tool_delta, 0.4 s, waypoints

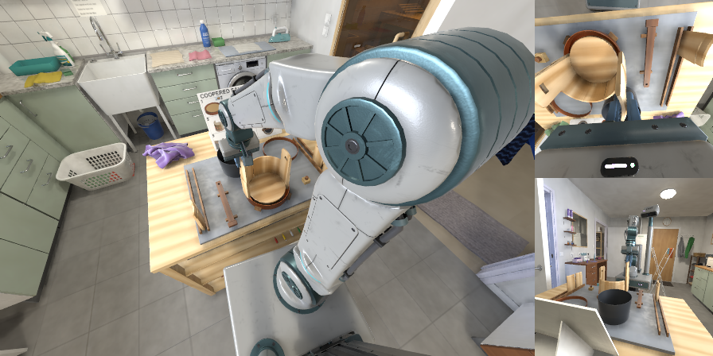R -92 445 429, -10 97 22, -91 0 -42, 9. Base. Head -18 51. Camera 1549, 0 78 63, 100 0 0

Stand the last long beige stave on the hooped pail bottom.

R500493503500500500491 B500500500
